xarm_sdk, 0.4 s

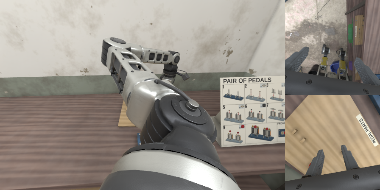R 79 -659 114, 0 1 -100, 17 99 1, 41. L 452 108 357, 0 0 -100, 0 -100 0, 110. Base. Head -74 32. Camera 64 -87 457, 23 -82 -52, -96 -27 0
right.set_servo_cartesian([78.7, -658.9, 114.0, 179.6, -0.3, 170.4])
right.set_gripper_position(319)
left.set_servo_cartesian([452.0, 108.5, 357.1, 179.9, 0.0, 0.1])
left.set_gripper_position(850)
base.move(0.0, 0.0, 0.0)
head.move(-74.4, 31.5)

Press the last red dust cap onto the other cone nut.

right.set_servo_cartesian([130.0, -736.5, 94.0, 179.9, 0.2, 177.0])
left.set_servo_cartesian([452.0, 108.5, 357.1, 180.0, 0.0, 0.1])
head.move(-74.3, 31.5)
